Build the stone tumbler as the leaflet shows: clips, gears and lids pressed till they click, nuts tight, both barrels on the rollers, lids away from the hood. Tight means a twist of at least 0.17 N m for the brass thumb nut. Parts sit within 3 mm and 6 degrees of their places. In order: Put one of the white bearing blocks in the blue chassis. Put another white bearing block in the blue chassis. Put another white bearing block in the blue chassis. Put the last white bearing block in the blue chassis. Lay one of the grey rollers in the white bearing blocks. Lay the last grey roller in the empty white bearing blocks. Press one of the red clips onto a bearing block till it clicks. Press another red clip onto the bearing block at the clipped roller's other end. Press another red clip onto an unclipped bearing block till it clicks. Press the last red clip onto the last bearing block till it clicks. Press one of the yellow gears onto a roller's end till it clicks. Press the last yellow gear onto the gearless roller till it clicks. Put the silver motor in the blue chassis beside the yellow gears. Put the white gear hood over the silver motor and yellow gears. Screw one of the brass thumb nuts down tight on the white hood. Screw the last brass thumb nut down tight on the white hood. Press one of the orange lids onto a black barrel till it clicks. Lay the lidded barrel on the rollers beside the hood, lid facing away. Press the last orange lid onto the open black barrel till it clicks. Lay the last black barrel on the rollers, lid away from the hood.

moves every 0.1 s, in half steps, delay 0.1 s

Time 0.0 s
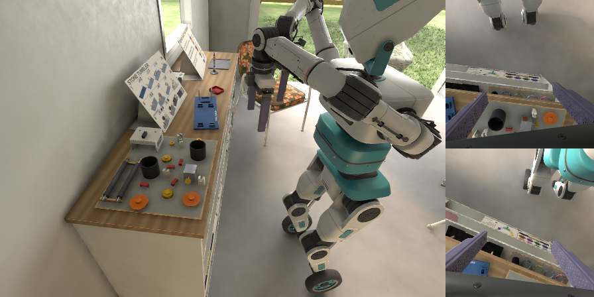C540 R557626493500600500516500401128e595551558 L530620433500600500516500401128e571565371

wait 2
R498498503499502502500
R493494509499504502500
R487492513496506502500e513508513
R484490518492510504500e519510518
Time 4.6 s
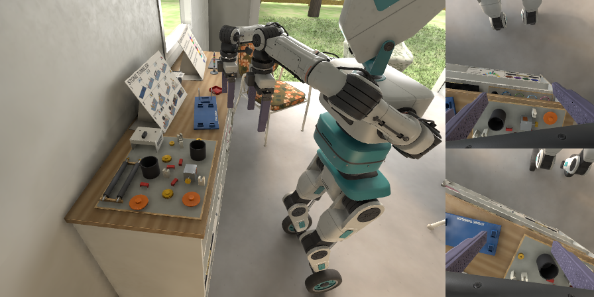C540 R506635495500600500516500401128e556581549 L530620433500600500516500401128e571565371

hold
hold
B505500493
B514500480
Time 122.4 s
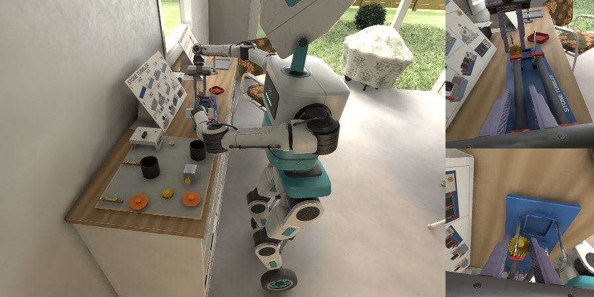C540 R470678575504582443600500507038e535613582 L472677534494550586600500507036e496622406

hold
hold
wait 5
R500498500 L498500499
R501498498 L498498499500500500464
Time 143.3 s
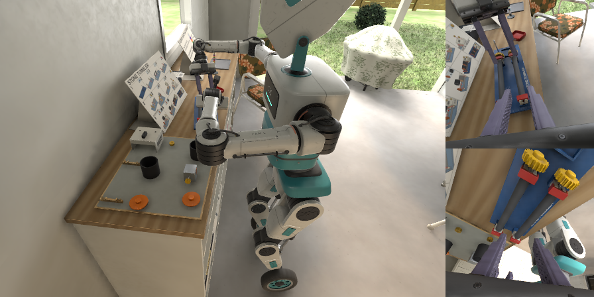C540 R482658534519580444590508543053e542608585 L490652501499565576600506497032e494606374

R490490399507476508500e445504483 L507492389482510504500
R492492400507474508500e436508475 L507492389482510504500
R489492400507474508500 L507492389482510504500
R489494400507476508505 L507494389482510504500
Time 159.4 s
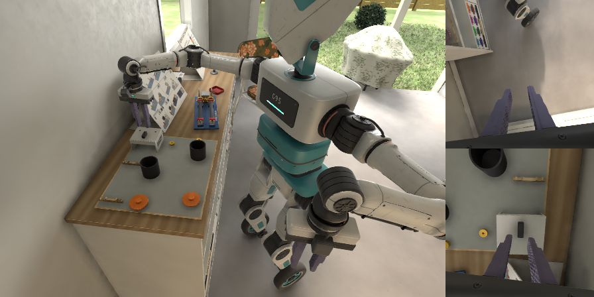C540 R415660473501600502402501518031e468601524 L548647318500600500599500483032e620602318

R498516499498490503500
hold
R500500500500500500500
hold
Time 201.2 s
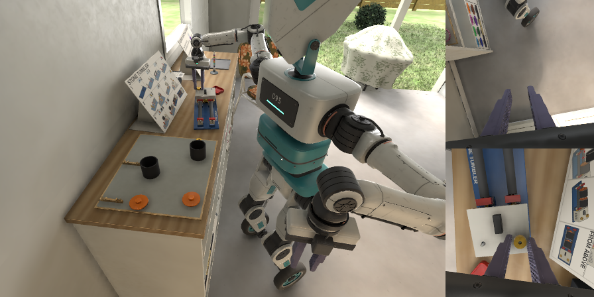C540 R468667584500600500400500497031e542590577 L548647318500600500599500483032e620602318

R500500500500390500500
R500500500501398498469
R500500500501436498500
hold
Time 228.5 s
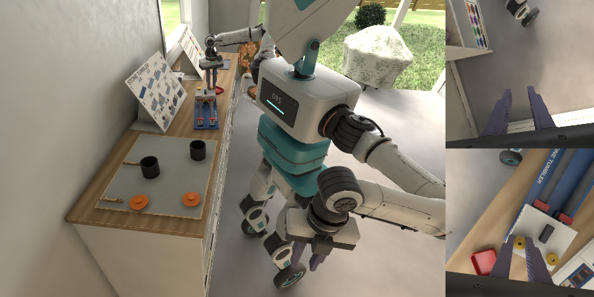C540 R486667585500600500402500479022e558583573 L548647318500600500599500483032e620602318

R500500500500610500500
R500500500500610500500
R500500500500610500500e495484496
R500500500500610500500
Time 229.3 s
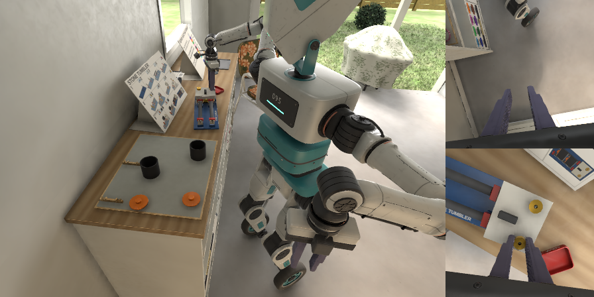C540 R486668585500600500489500599022e555575571 L548647318500600500599500483032e620602318

R500500500500610500500
R500500500500610500500
R500500500500610500500e486478492
R500500500500610500500
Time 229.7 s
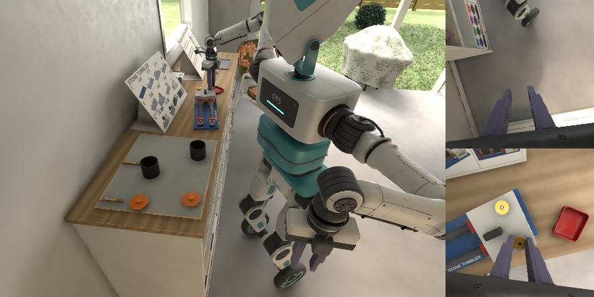C540 R486668585500600500566500575022e553570569 L548647318500600500599500483032e620602318

R500500500500610500500
R500500500500610500500
R500500500500610500500e480474487
R500500500500608500500
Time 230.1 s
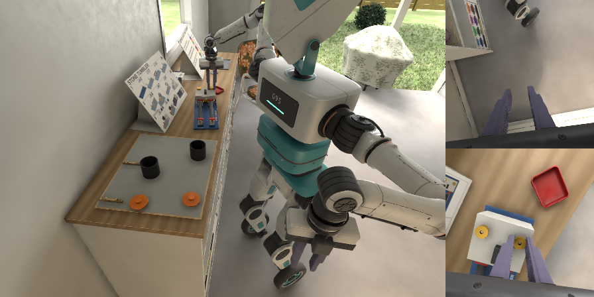C540 R486668585500600500600500501022e549563566 L548647318500600500599500483032e620602318

R500500500500608500500
R500500500500610500500
R500500500500610500500e472472481
R500498500500602500510
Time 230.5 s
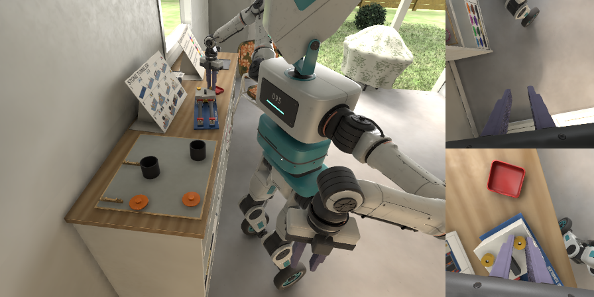C540 R486668585500600500568500427022e543557561 L548647318500600500599500483032e620602318

R500498500500564500509
R500498500500524500500
hold
hold
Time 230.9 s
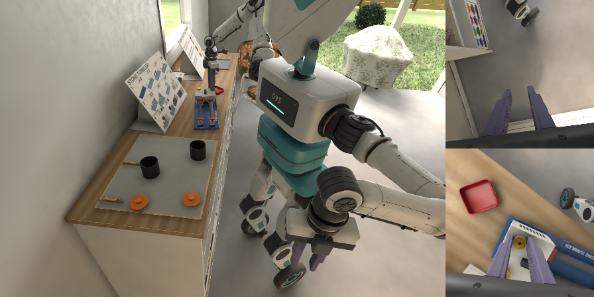C540 R486667585500600500534500406031e540554559 L548647318500600500599500483032e620602318

hold
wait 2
R500502500500452500500
R500502500500406500500
R500500500500392500500e534534524
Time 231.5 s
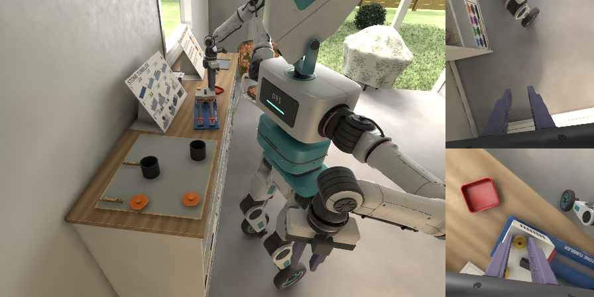C540 R486667585500600500556500417031e543557562 L548647318500600500599500483032e620602318

R502500501500392500500
R500500500500390500500
R500500500501390498500
R500500500500390500500e522532517
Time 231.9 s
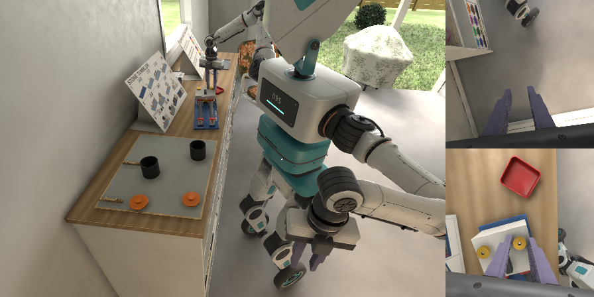C540 R486667585500600500600500496031e549564566 L548647318500600500599500483032e620602318

R500500500500390500500
R500500500500392500500
R501500498500392500500e516530512
R500500500500390500500
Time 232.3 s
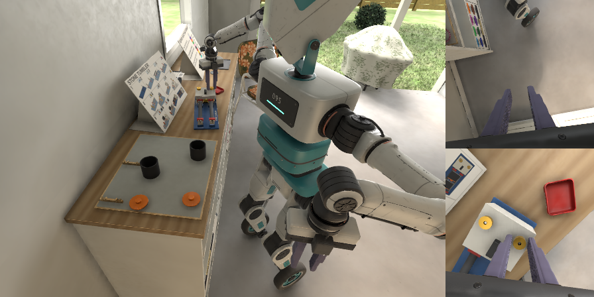C540 R486667585500600500577500564031e553570569 L548647318500600500599500483032e620602318

R500500500500390500500
R500500500500390500500
R500500500500390500500e513528510
R500500500500392500500
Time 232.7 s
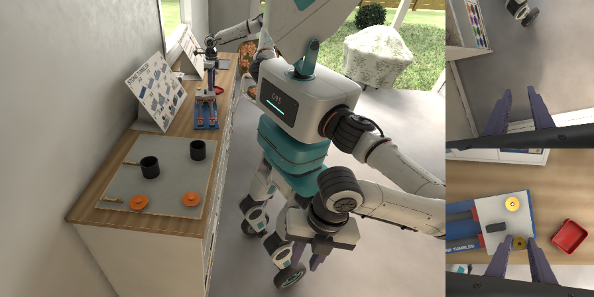C540 R486667585500600500504500600031e556576571 L548647318500600500599500483032e620602318

R500502500500392500500
R500502500500390500500
R500500500498390499500e507526508
R500500500500390500500
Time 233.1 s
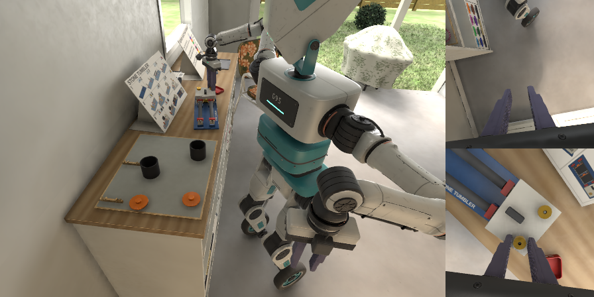C540 R486668585500600500429500571031e557581573 L548647318500600500599500483032e620602318

R500500500500390500500
R500500500501390498500
R500500500500390500500e504522505
R500500500500390500500
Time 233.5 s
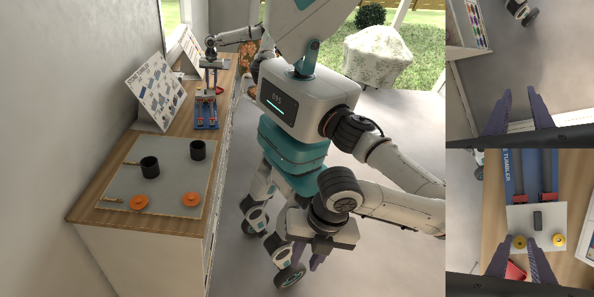C540 R486668584500600500400500495031e559585573 L548647318500600500599500483032e620602318

R502500501500392500500
R500500500500392500500
R500500500500398500469e503514502
R500500500501436498500
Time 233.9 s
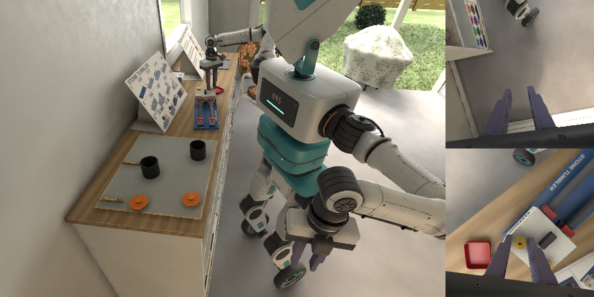C540 R486667585500600500436500423031e559588574 L548647318500600500599500483032e620602318

R500500500501476498500
hold
hold
hold
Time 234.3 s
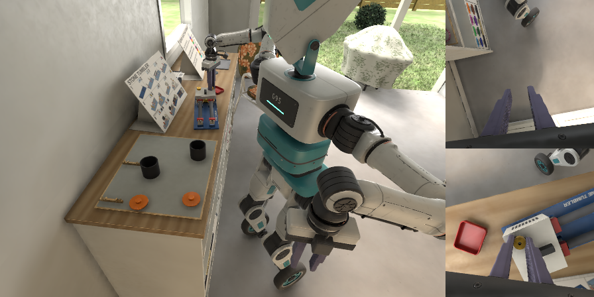C540 R486668585500600500452500412022e559588574 L548647318500600500599500483032e620602318

hold
R500500500500546500500
R500500500500594500500e498492499
R500500500500610500500
R500500500500610500500
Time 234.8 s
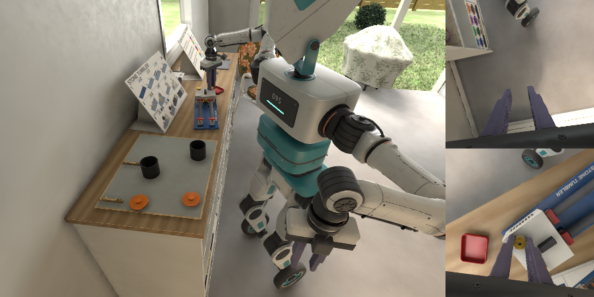C540 R486668585500600500419500442022e559586574 L548647318500600500599500483032e620602318

R500500500500608500500e498484496
R500500500500608500500
R500500500500610500500e498486496
R500500500500610500500
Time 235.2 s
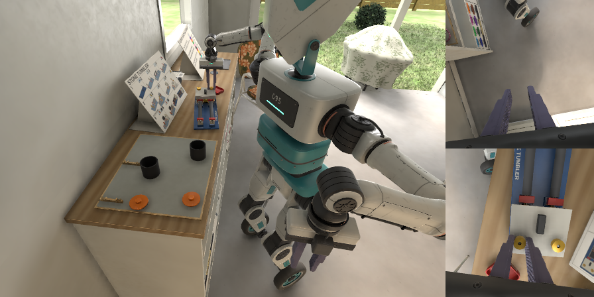C540 R486668585500600500402500520022e558582573 L548647318500600500599500483032e620603318

R500500500500610500500
R500500500500610500500e495482496
R500498500500610500500
R500498500500610500500
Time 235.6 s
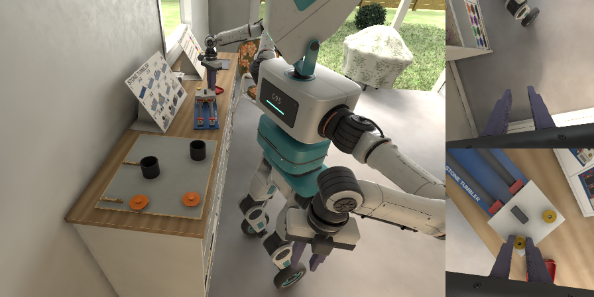C540 R486668585500600500450500586022e557578572 L548647318500600500599500483032e620602318

R500498500500610500500e492482494
R500498500500610500500
R500498500500610500500
R500498500500610500500
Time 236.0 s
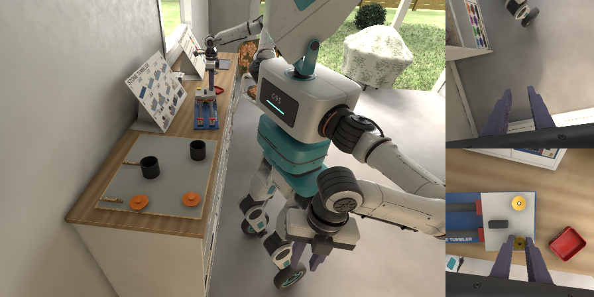C540 R486668585500600500530500595022e555573570 L548647318500600500599500483032e620602318

R500498500500610500500e487476490
R500498500500608500500
R500498500500608500500
R500498500500610500500e481474488
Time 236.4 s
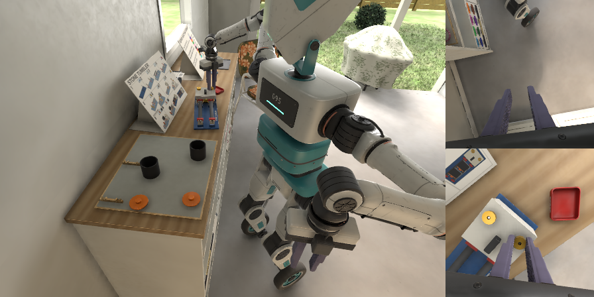C540 R486668585500600500591500542022e551567567 L548647318500600500599500483032e620603318

R500498500500610500500
R500498500500610500500
R500498500500610500500
R500498500500610500500e475474483
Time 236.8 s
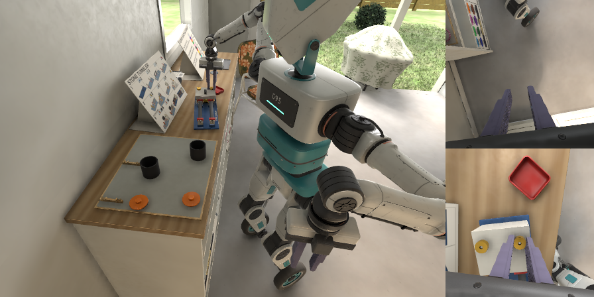C540 R486668585500600500592500461022e546560564 L548647318500600500599500483032e620602318

R500498500498610499500
R500498500500602500510
R500498500500564500509
hold
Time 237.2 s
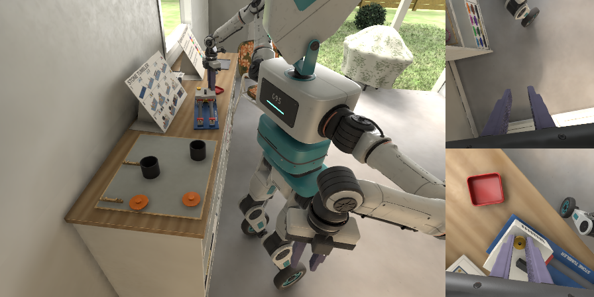C540 R486668585499600500536500407032e541555560 L548647318500600500599500483032e620603318

hold
hold
hold
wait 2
R500500500500454500500
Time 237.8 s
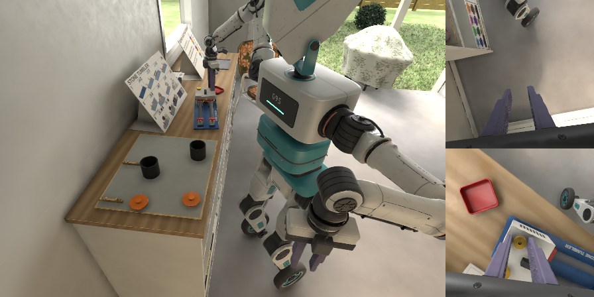C540 R486667585500600500536500407031e541555560 L548647318500600500599500483032e620603318

R500500500500408500500e528528522
R502500501500392500500
R500502500500392500500
R500502500501390498500e525532520
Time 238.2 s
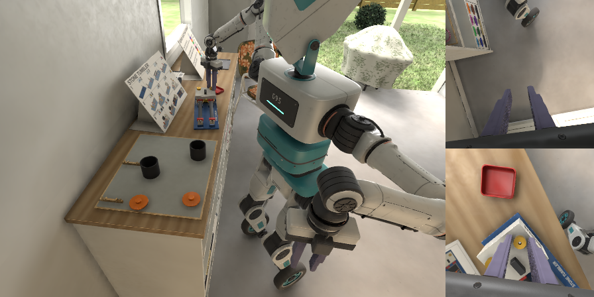C540 R486667585500600500585500447031e547561564 L548647318500600500599500483032e620602318

R500500500500390500500
R500500500500390500500
R500500500500392500500
R500500500500392500500e517530513
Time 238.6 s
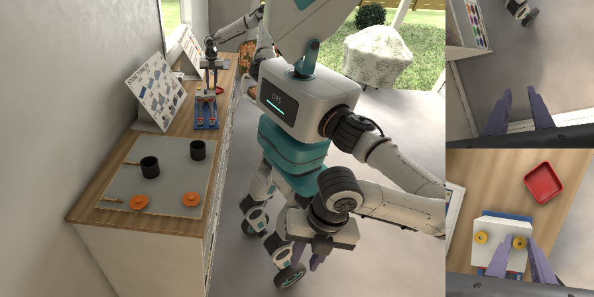C540 R486668585500600500596500528031e551568568 L548647318500600500599500483032e620602318

R500500500500390500500
R500500500500390500500
R500500500500390500500e513528510
R500500500500390500500
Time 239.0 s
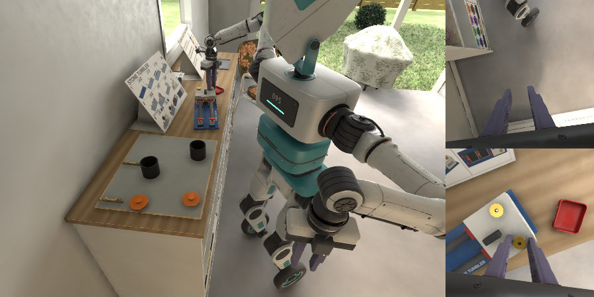C540 R486667585500600500535500594031e555574570 L548647318500600500599500483032e620602318

R500500500500390500500
R500500500500392500500
R500500500500392500500e509526507
R500500500498390499500
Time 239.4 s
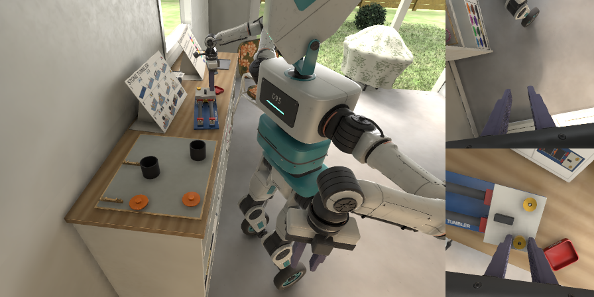C540 R486667585500600500464500593031e557579572 L548647318500600500599500483032e620603318

R500500500498390499500
R500500500500390500500
R500500500500390500500e506520505
R500500500500390500500
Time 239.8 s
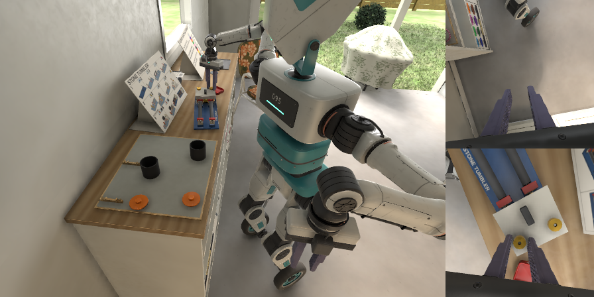C540 R486667585500600500403500525031e558583573 L548647318500600500599500483032e620603318

R500500500500390500500
R500500500500390500500e505518504
R500500500500392500500
R500500500500392500500
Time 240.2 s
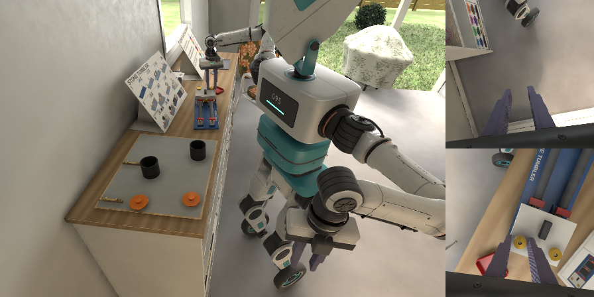C540 R486667585500600500411500454031e559587574 L548647318500600500599500483032e620603318

R500500500500398500469e503512502
R500500500500436500500
R500500500501476498500
hold
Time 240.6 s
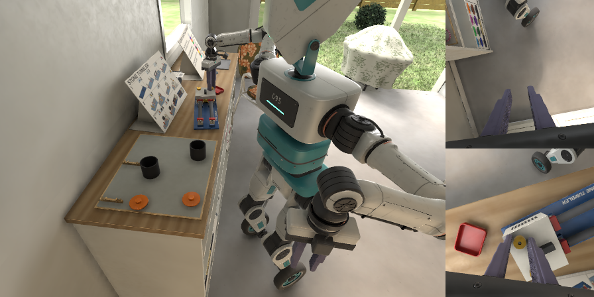C540 R486667585500600500452500412031e559588574 L548647318500600500599500483032e620602318

R500500500500500500500
hold
hold
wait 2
R500500500500546500500
